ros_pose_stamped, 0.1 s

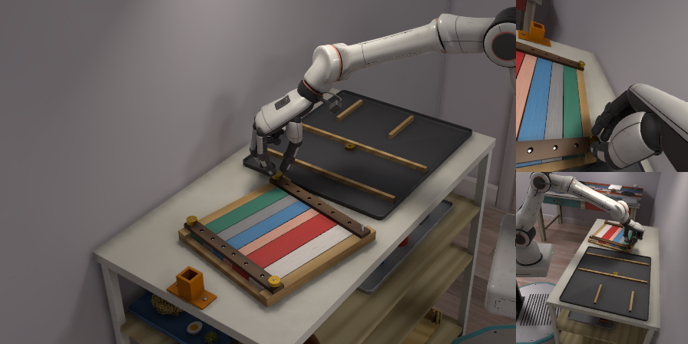R 722 30 79, 2 1 -100, 88 48 2, 9, tips 21 51 177, 33 81 178, 9 81 178, -14 57 94, -30 56 85. Base. Camera 140 1529 1132, 33 -77 -55, -93 -36 -4
pose: {position: {x: 0.7224, y: 0.0305, z: 0.0786}, orientation: {x: 0.511, y: 0.860, z: 0.011, w: 0.005}}
gripper: {position: 0.0087}
thumb: {thumb_x: 0.0213, thumb_y: 0.0514, thumb_z: 0.1767}
index: {index_x: 0.0334, index_y: 0.0814, index_z: 0.1777}
middle: {middle_x: 0.0090, middle_y: 0.0813, middle_z: 0.1781}
ring: {ring_x: -0.0139, ring_y: 0.0571, ring_z: 0.0937}
little: {little_x: -0.0302, little_y: 0.0557, little_z: 0.0847}
base: {forward: 0.0000, left: 0.0000, turn_left: 0.000}

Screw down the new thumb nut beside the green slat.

pose: {position: {x: 0.7236, y: 0.0304, z: 0.0794}, orientation: {x: 0.387, y: 0.922, z: 0.019, w: -0.001}}
gripper: {position: 0.0086}
thumb: {thumb_x: 0.0214, thumb_y: 0.0521, thumb_z: 0.1766}
index: {index_x: 0.0335, index_y: 0.0815, index_z: 0.1784}
middle: {middle_x: 0.0091, middle_y: 0.0815, middle_z: 0.1779}
ring: {ring_x: -0.0139, ring_y: 0.0571, ring_z: 0.0941}
base: {forward: 0.0000, left: 0.0001, turn_left: 0.000}
